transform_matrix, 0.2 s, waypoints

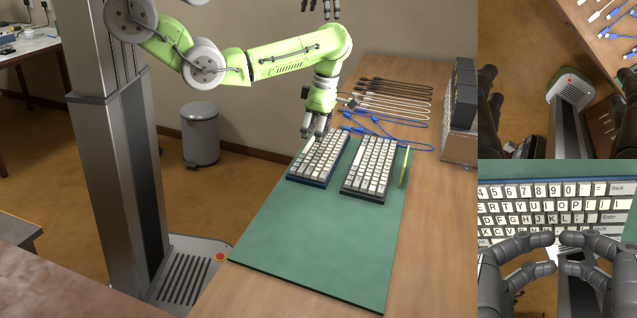R 446 -7 889, -6 3 -100, -24 -97 -1, 3, tips 18 -9 130, 18 10 130, -18 9 131, -18 -9 130. L 423 475 1117, 0 0 -100, 57 -83 0, 126, tips 18 74 147, 18 -74 147, -18 -74 147, -18 74 147. Base. Camera 429 -938 1378, -17 84 -52, 98 20 0
right matrix: 0.968 -0.244 -0.062 0.446 -0.242 -0.970 0.029 -0.007 -0.068 -0.013 -0.998 0.889; gripper: 0.003; thumb: 0.018 -0.009 0.130; index: 0.018 0.010 0.130; middle: -0.018 0.009 0.131; ring: -0.018 -0.009 0.130
left matrix: 0.825 0.565 0.004 0.423 0.565 -0.825 0.000 0.475 0.003 0.002 -1.000 1.117; gripper: 0.126; thumb: 0.018 0.074 0.147; index: 0.018 -0.074 0.147; middle: -0.018 -0.074 0.147; ring: -0.018 0.074 0.147
base: 0.000 0.000 0.000

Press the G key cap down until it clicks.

right matrix: 0.971 -0.235 -0.052 0.446 -0.235 -0.972 0.013 -0.019 -0.053 0.000 -0.999 0.886; index: 0.018 0.009 0.131; middle: -0.018 0.010 0.131; ring: -0.018 -0.009 0.131
left matrix: 0.825 0.565 0.002 0.424 0.565 -0.825 0.000 0.476 0.002 0.001 -1.000 1.116
